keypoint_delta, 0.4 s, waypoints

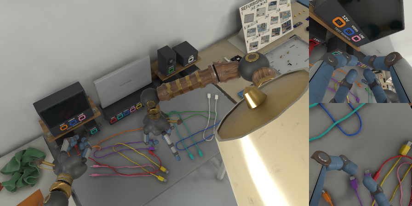R -27 1137 632, 12 98 -17, -83 0 -56, 21, tips 0 -21 163, 146 0 157, 0 20 163, -146 0 157. L -369 985 550, 4 25 97, -31 -92 25, 25, tips 0 22 179, 22 0 179, 0 -22 179, -22 0 179. Base. Camera 1184, -4 80 60, 100 5 0

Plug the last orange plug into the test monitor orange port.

R499467514497500495482500504t500500500i500500500m500500500r500500500 L500500500499495501502504498t500500500i500500500m500500500r500500500 B500500500
